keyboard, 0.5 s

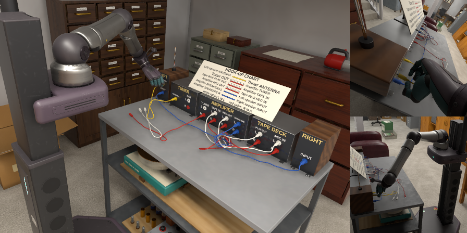R -58 600 1520, 21 96 20, 69 0 -72, 7, tips 17 31 106, 18 63 108, 6 44 74, -10 40 64, -22 39 59. Base. Camera 697, 3 46 89, 100 -6 0

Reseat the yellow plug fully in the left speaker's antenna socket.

> a2 f6 x1 ring 0 0 1
